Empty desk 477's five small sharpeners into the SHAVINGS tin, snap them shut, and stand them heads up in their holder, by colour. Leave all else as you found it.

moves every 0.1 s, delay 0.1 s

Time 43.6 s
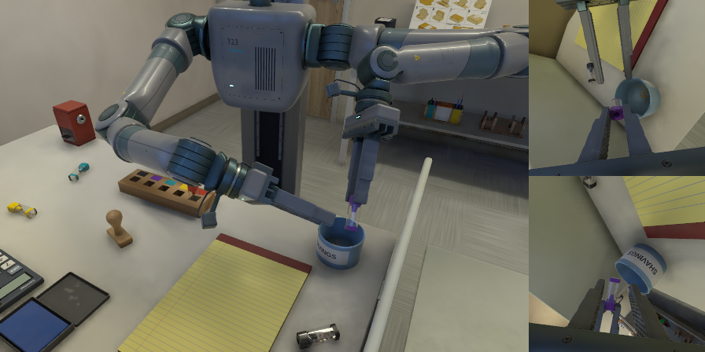C533 R524608379589545494475560576042e407592448 L542602387484580443476553581022e633541441

R426501532494493510500 L447484547515483496500e419444444
R426500532494493511500 L438484543514483498500e412445448
R426500532494493511500 L433486540513484500500e408451455
R425500533494493512500 L430487536511485501500
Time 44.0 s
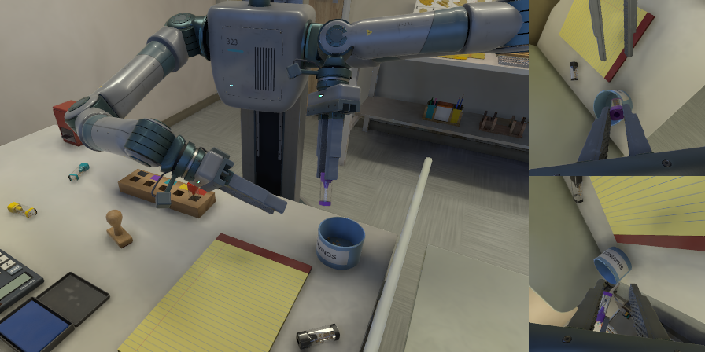C533 R505608387585553496465561571042e393590453 L529598399496588452465543583022e616528428

R425500533494493512500 L427489533510486502500
R425500533494492513500 L426490531510486503500
R425499532494492513500e453481530 L424492529510486504500e415480480
R425499532494492513500e455480532 L423494527509486505500e417483486
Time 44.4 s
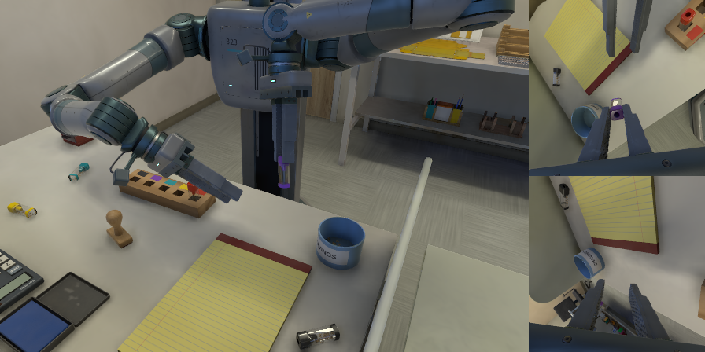C533 R479609398577564498451560563042e373584464 L505594410502593464450533580022e581514416

R425500533494492514500 L423496526509486506500
R425500534493491514500 L422497525508486506500
R425501534493491515500 L422500525508486507500
R426501534494491515500 L422502524508486508500
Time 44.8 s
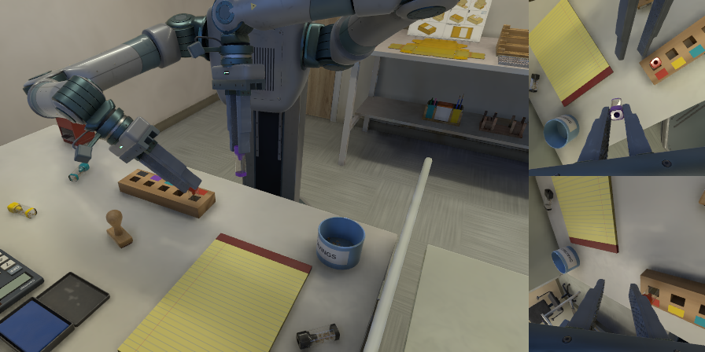C533 R457609408567574499438557554042e360578476 L481593418502596473437522574022e557511413

R426501534494491516500 L422506523509485508500e433509498
R426502535494490516500 L423509523509485509500e435513500
R427503536494490517500 L423513523509484509500e438517501
R427505537495490517500 L425518524510484510500e441522501
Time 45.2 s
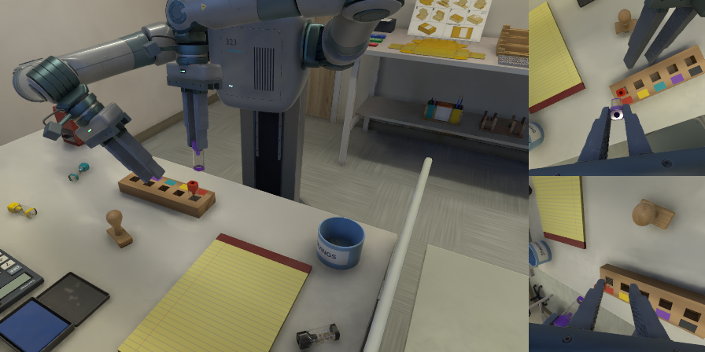C533 R434610418555584499425549544042e349574488 L458595425498598482424511565022e536514413

R428505538495490518500 L428524523510483510500e445527501
R428507538495489519500 L434531523511483510500e452533499
R428508539495489519500 L447534519509486509500e463533498
R429509540496489520500 L465534513507490507500e475530497
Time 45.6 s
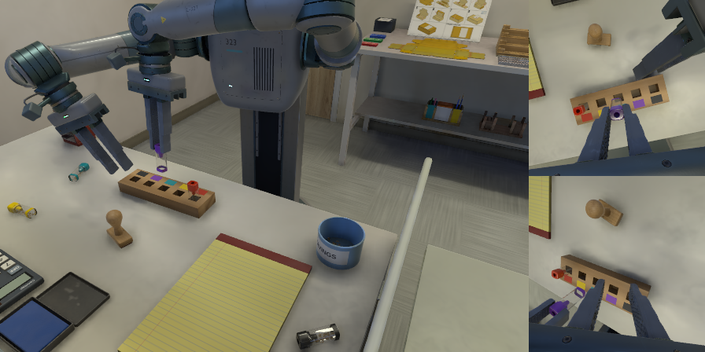C533 R411612429539592499413537533042e341569502 L435602432492599492414497551022e520522414

R430510542496489520500 L482527507
R431512543497489521500 L494517503
R433514544497489521500e485491549
R436516543498489521500
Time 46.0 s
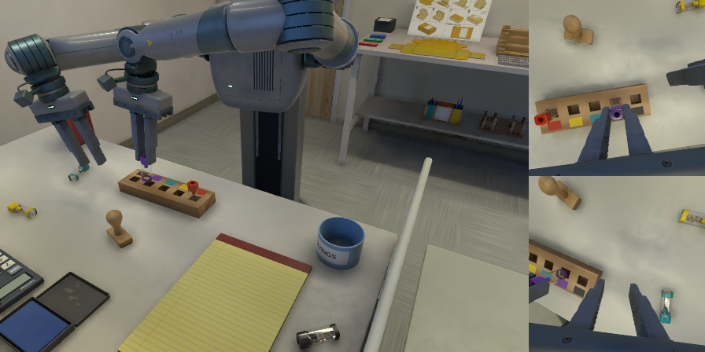C533 R390615442519598498404519521042e335567517 L429611434487599496411491545022e517527413

R448519537499491518500
R465522525499494513500
R482520514
hold
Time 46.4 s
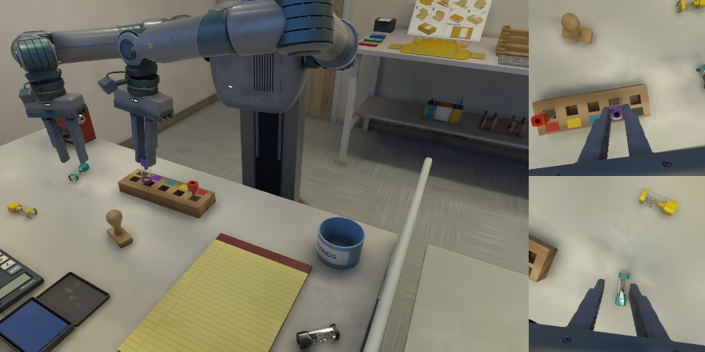C533 R374621452502600497401502512042e333566528 L429611434487599496411490545022e517527413

hold
R500501501
hold
hold
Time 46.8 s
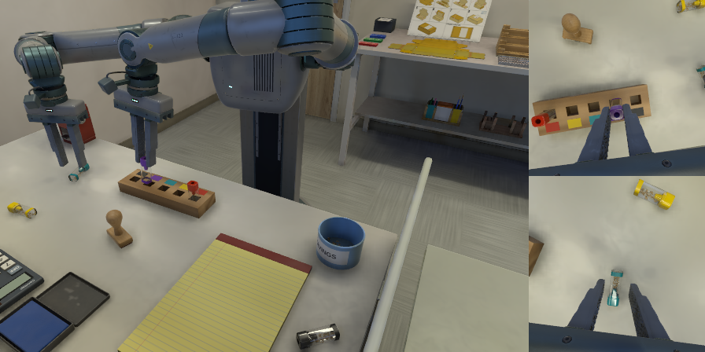C533 R373624453500600497401500511042e333567529 L429611434487599496411491545022e517527413

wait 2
R503499500 L502499500
L503499500
hold
R502499500
hold
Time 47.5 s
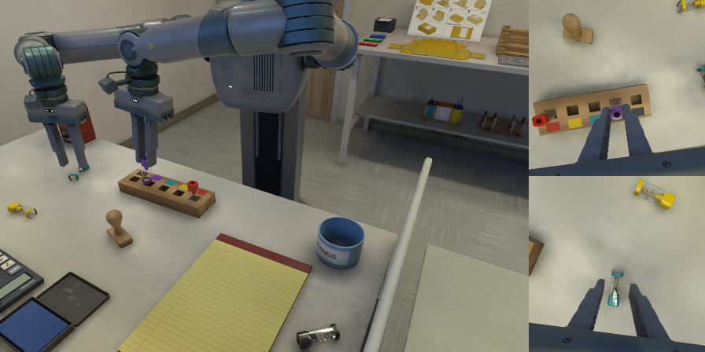C533 R373624453500600497401500511042e333567529 L429611434487599496411491545022e518527413

L501499501
hold
R501500500
R502507500 L501502501
R502516500501499500500 L501504501
R502522499 L501505501500500499500
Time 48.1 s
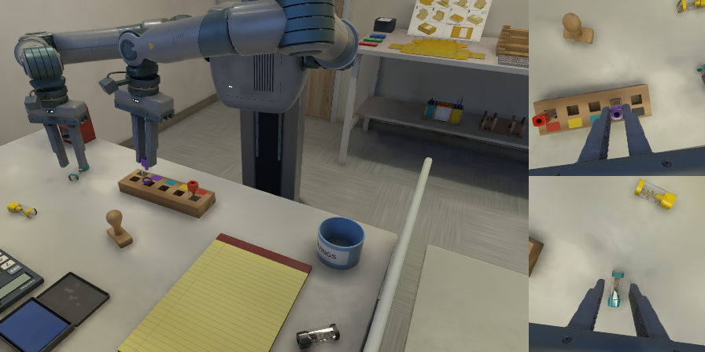C533 R374626453500600497401500511042e333568528 L429612434487599496411491545022e518528413

R501523499 L501504501
R501517499 L502503501
R501510500500500500460
R501504500500500500460 L504500502
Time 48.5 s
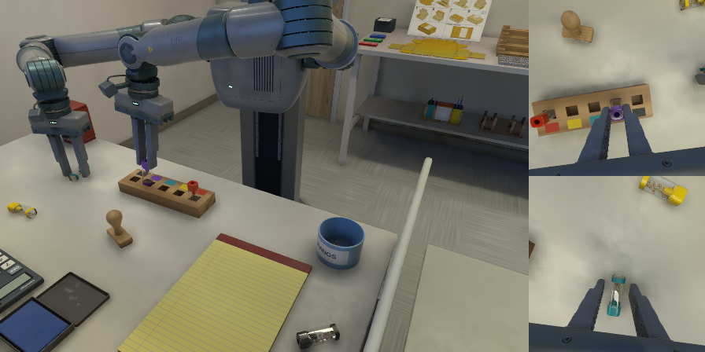C533 R374632452500600498401500510040e333570528 L429613434488599496411491545022e517528413

R501500500500500501460
L503501502
L502501501500500499500
L500502500501500497500
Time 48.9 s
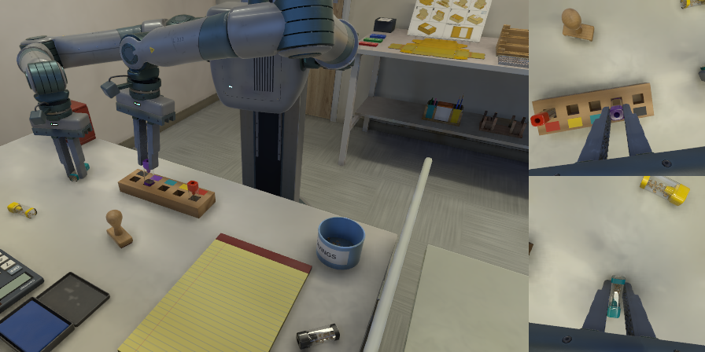C533 R374632452499600498401500510021e333570528 L430613435488599496411491544022e517528413

R501499501 L499503500501500496500
L499503500501500496500
hold
hold
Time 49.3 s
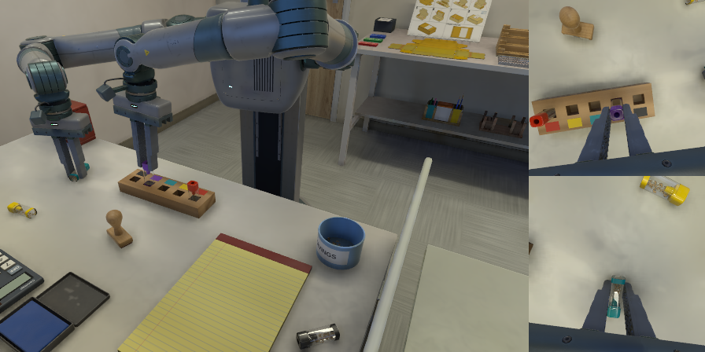C533 R374632452499600498401500510021e333570528 L429614435492600497411494544022e515529413

hold
hold
R502489499500500499500 L499502500501500497500
R505479496501500498500 L498505499502500495500
R516469484503500493500 L497509499502500493500
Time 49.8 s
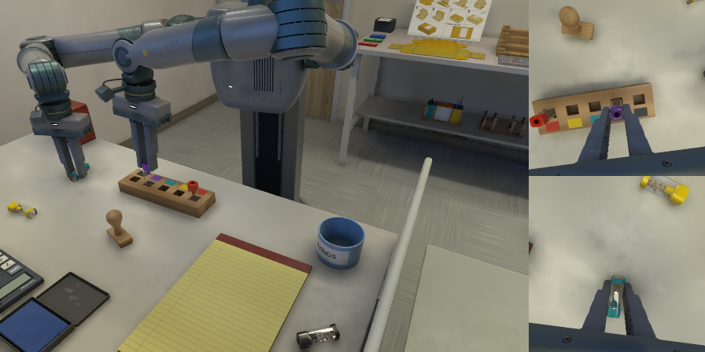C533 R374631452500600498401500510021e333570527 L429615434494600497411496544022e513530414

R528465471507501488500 L497510500502500494500
R540465461510502484500 L499509500
R549468456512502482500e521497433 L500507500
R556472455512503481500e525497432
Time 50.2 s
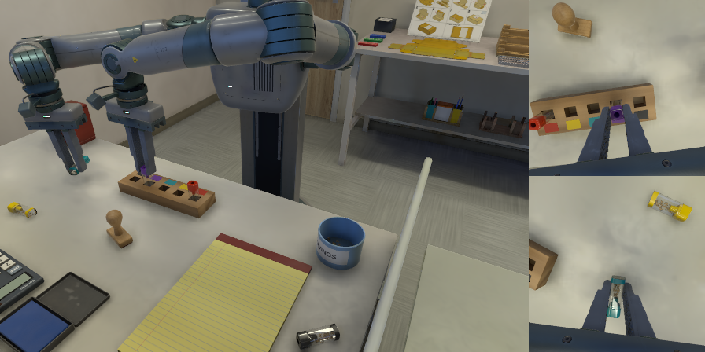C533 R381622444512599505401511512021e337568512 L428618434500600500410500544022e509533415

R560475456513503481500 L501501500500500500513
R563480458514503481500
R565483460515503481500 L501499500
R568485463515504481500 L503488500
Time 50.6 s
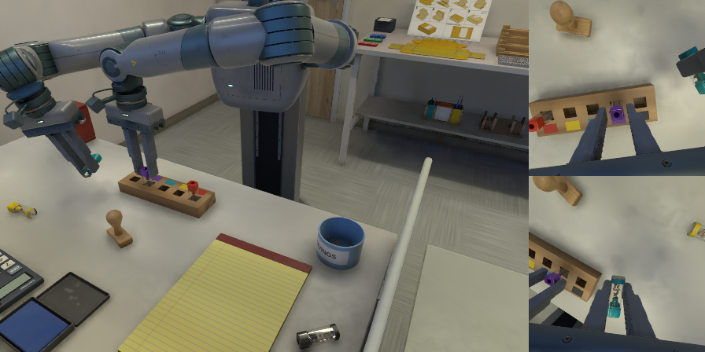C533 R399615430532593518406528518021e346568492 L428619434500600500410500544035e509533415

R570487466515504482500 L507476500498501500500
R572489469515504482500 L520462499495505499500
R574490471516504482500 L535453497492509497500e523461504
R575490473516505483500 L548448495489513495500
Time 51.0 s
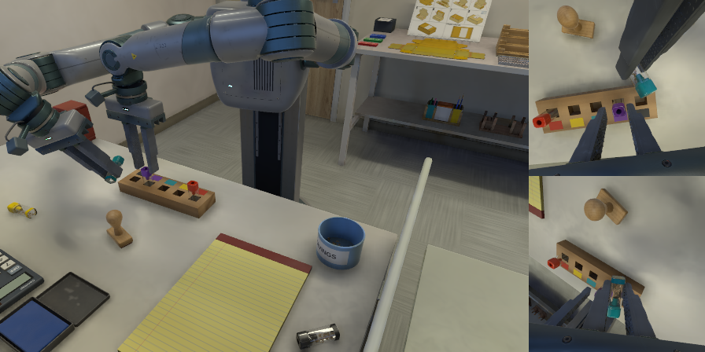C533 R420611419550581531414542527021e359573475 L431612434501600497411502546035e512526415

R575490475516505483500e548515457 L557447492487515494500
R576488478516505483500 L561448490485516493500
R576488480517505483500 L564450487484516492500
R577485483517505483500 L566453483483517490500
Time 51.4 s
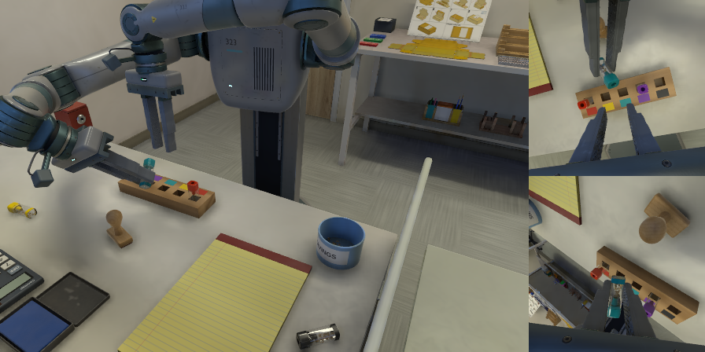C533 R439609412563567540422550538021e370576465 L445598431504599485419512557035e521515417

R576483485517505483500 L567457480483517489500
R576480488517505483500e548519475 L567463476482516488500e546467511
R576477490517505483500 L566469473482515488500e545472511
R573474492516505484500 L562477469482514487500
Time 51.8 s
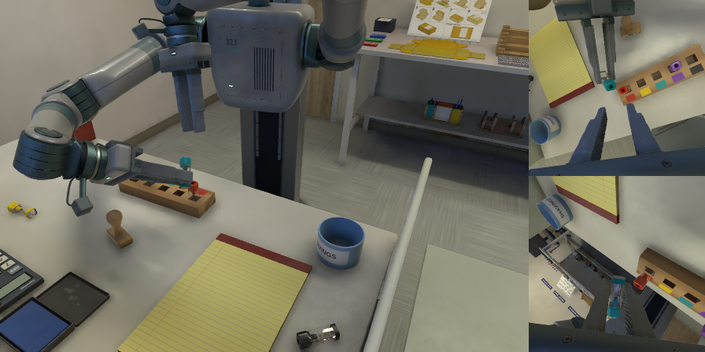C533 R462604407575546547434555551021e385582456 L464585426509594467432530567035e536503419

R567473495515505485500 L557485468483513487500
R555476496512505488500 L543496471486509489500
R541480498510504491500 L529505476491506492500
R524487500506503494500 L515507485
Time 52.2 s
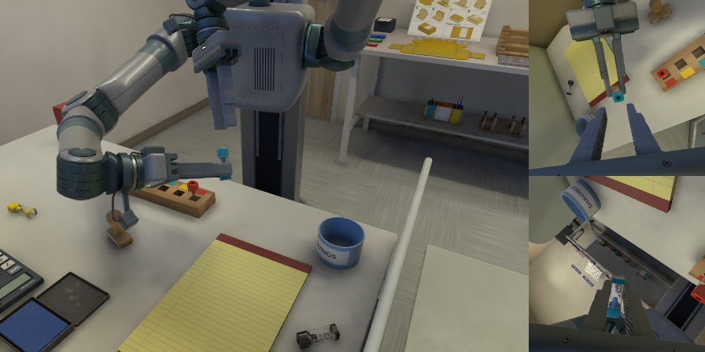C533 R483597405583526549445556563021e397587451 L482580416514585449446550568035e548497422

R512492501
hold
hold
hold
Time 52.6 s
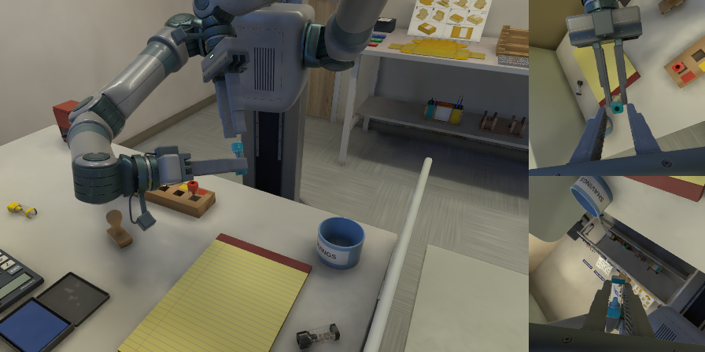C533 R489594404585519548450555567021e399589450 L486581412516582445450555567035e550498421

hold
hold
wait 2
R499500502
hold
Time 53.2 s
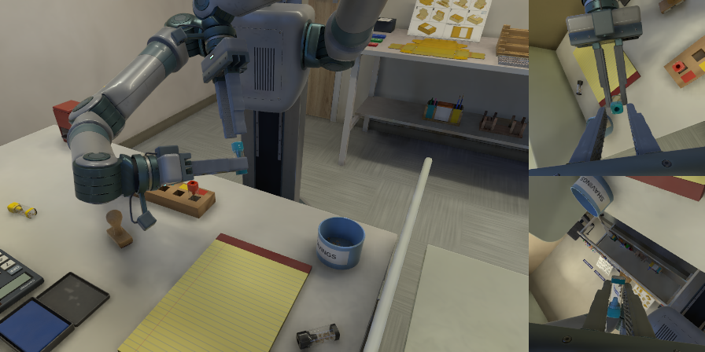C533 R489594404586519548450555567021e399589450 L486582412516582445450555567035e550498421

hold
hold
hold
L500506498499500501500
L501512494
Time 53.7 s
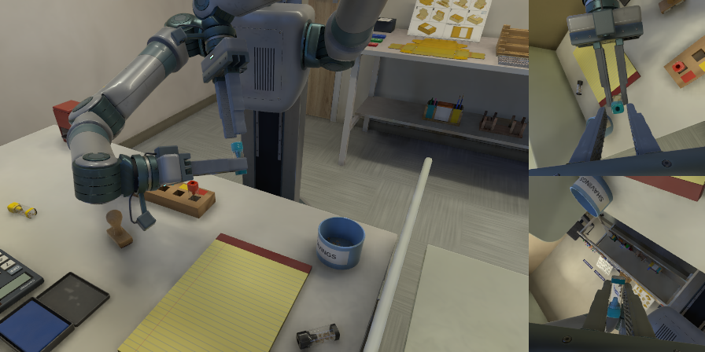C533 R489594405586519548450555567021e399589450 L486582412516582445450555567035e550499421

L502516492
L503515491
L502510494
hold
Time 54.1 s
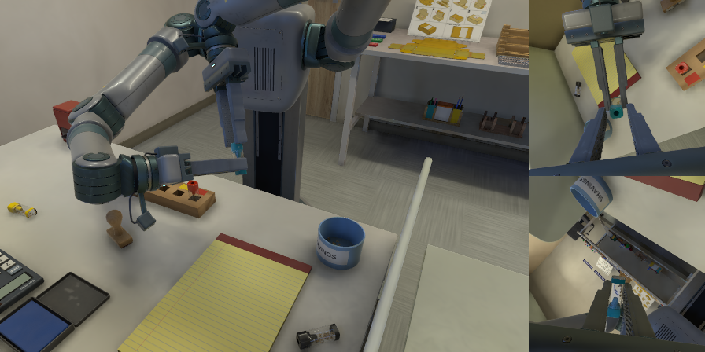C533 R489594404586519548450555567021e399589450 L486586409516582445450555567035e550501419

hold
L500500501
L500500501500501500466
hold
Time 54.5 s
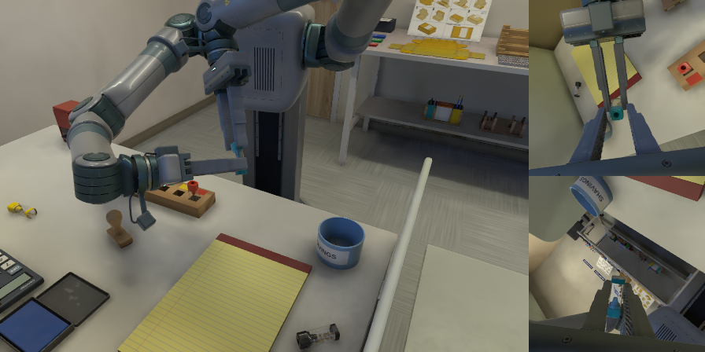C533 R489594405586519548450555567021e399589450 L486587409516582445450555567035e550502418

hold
hold
hold
hold
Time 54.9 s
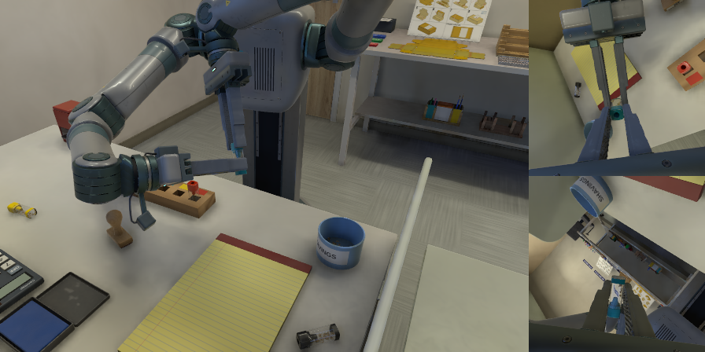C533 R489594405586519548450555567021e399589451 L486587409515582444450555567022e550502418

L499495504500499499500
L498490507
L497484511
L495479515501499499500
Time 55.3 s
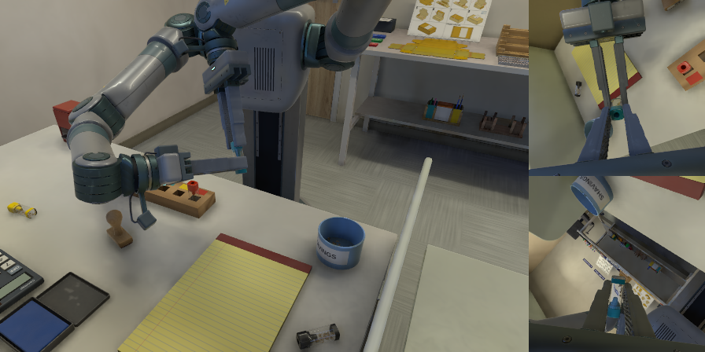C533 R489594405585519548450555567021e399589450 L486585410516582445450555567022e549501419

L495476516501499498500
L495475517501498498500
L495476516e493484512
R501499500 L496478515501499499500
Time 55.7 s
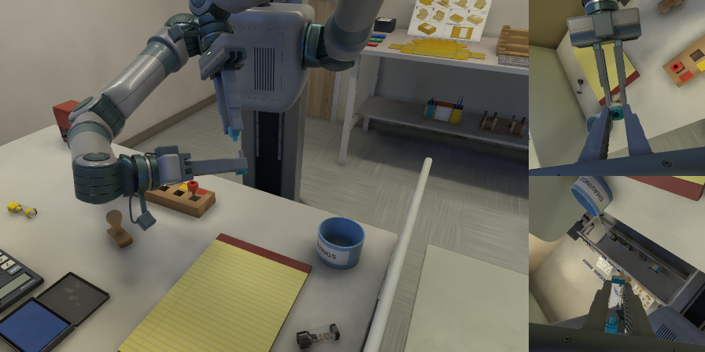C533 R489594405585519548450555567021e399589450 L485579414518582446450555567022e548498421

R509502496498502501500 L497484512
R520505491495505503500 L499490508
R535510483492509505500
R547513476489513506500e513495493
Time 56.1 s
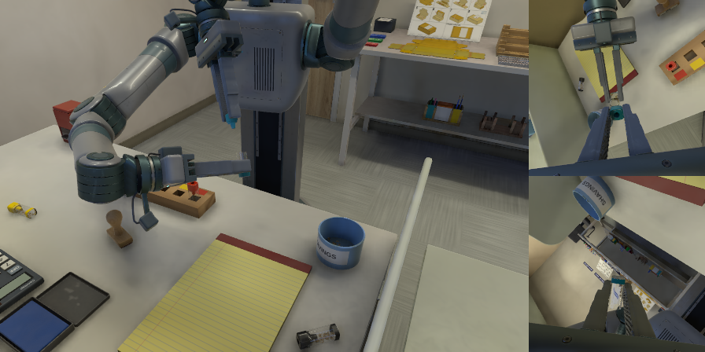C533 R493595402587523544451556567021e401589450 L484574417519582446450555567022e546493425

R556516470487516507500e517495492
R560518467485517508500e519494492
R562518465485518509500e522492491
R562518465484519509500e523492490
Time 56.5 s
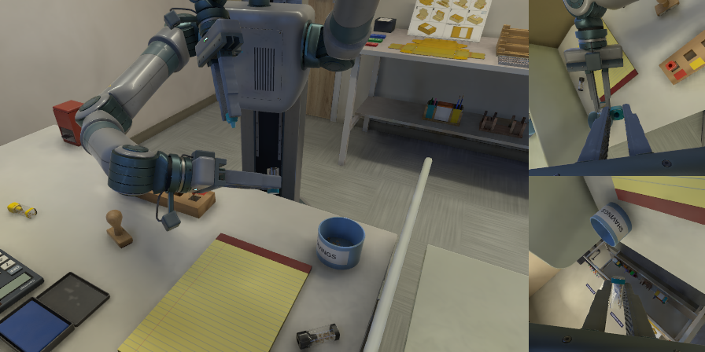C533 R511601393590534526457561566021e406587447 L484574417519582446450555567022e546493425

R562518464484519509500e526491490
R562518464484519509500e530489489
R559516465485518508500e532489490
R555514468486517507500e533488490
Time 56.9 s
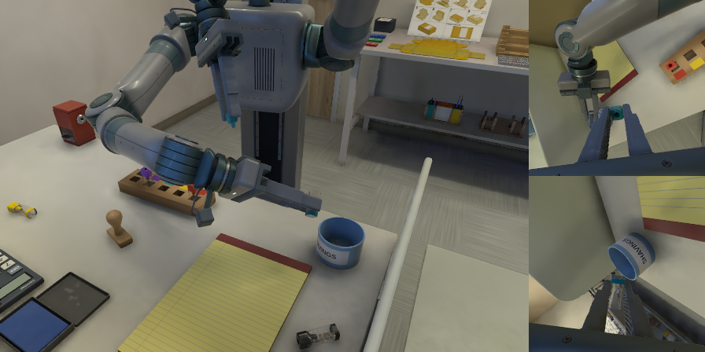C533 R529607381589545503463568564021e415584444 L484574417519582446450555567022e546493425

R545511474488514506500e529489492
R534508481488509505500e524491494
R521505488480499505500e517495496
R511502495470488506500
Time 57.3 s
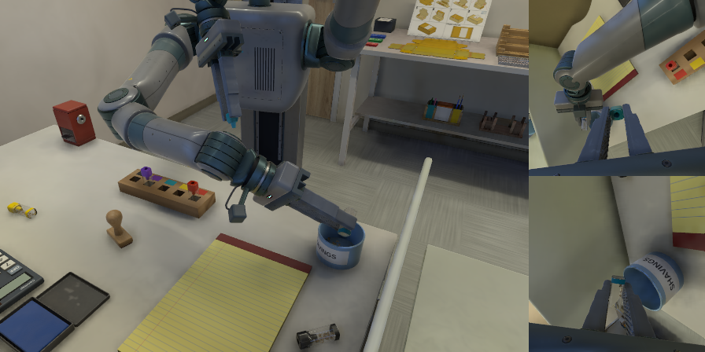C533 R542610374586550487465574558021e423581442 L484574417519582446450555567022e546493425

R503500498456477507500
R501499501447469509500
R500499501440465510500e505513502
R500499501438464511500
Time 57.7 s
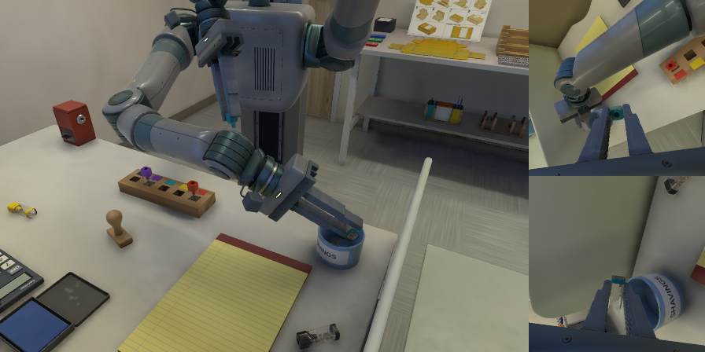C533 R543610374585550486450586505021e424584442 L484574417519582446450555567022e546493425

R500499501436463511500
R500499501437463511500
R499499501441465510500e504508502
R499498501449470509500
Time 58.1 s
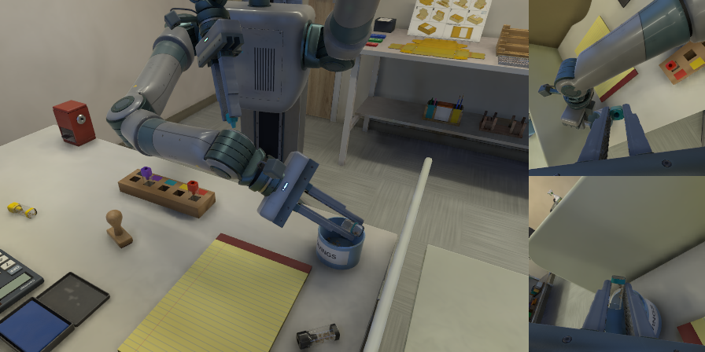C533 R543610374585551485453560435021e425587443 L484574417519582446450555567022e546493425

R499499501464479506500
hold
hold
R500498501499500500500
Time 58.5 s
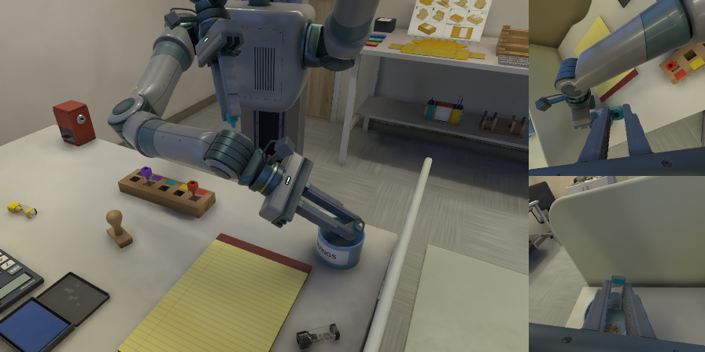C533 R543610373585550485465534413021e425587443 L484574417519582446450555567022e546493425

R500498501512507498500
R499499501526516496500
R499499501542525493500
R499499502553531491500e498492498
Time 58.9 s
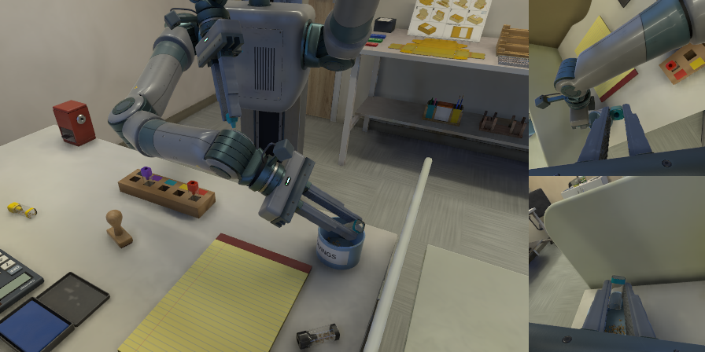C533 R543610373585551485458546422021e425587443 L484574417519582446450555567022e546493425

R500498502559535489500
R499499502562536489500
R500498502563537489500
R500499501563537489500e499490498
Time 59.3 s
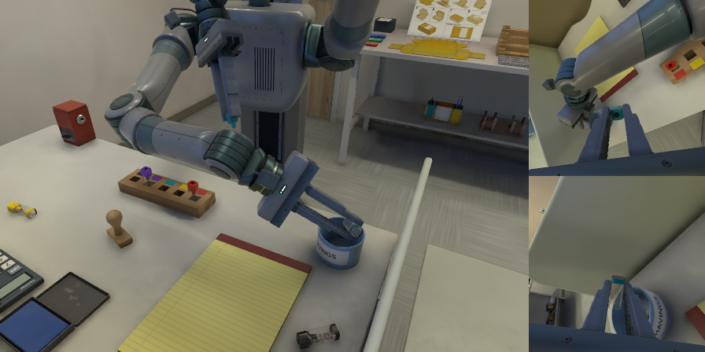C533 R543610374585551485448585490021e424584442 L484574417519582446450555567022e546493425

R500499501559535490500
R498498502552530491500
R491496506538518493500
R481493512525506494500
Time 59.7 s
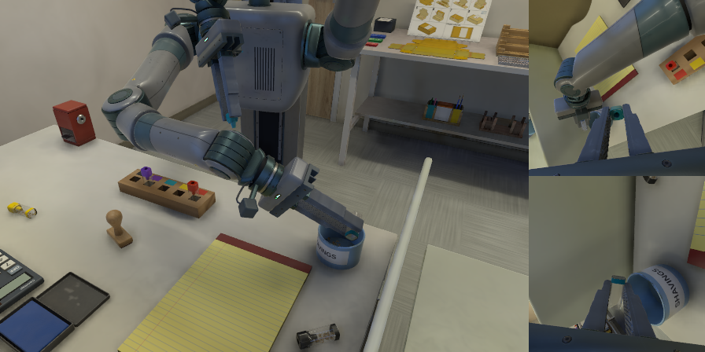C533 R542610374585550486463577553021e423581442 L484574417519582446450555567022e546493425

R467490521517496494500
R455486528514489493500e471511508
R446482533513485492500
R441480536514483492500
